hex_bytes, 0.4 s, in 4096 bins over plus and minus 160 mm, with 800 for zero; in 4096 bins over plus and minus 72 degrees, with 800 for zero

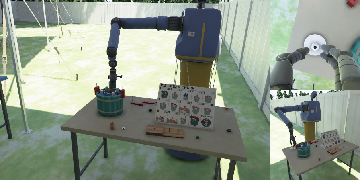R -191 747 1980, 0 100 -2, 5 -2 -100, 35, tips 0 -29 177, 15 28 178, -15 28 178. Base. Camera 822, 0 35 94, 100 -1 0

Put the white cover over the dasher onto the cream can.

7F77F482C8067F77FEC57800800800800800800800800800800800800
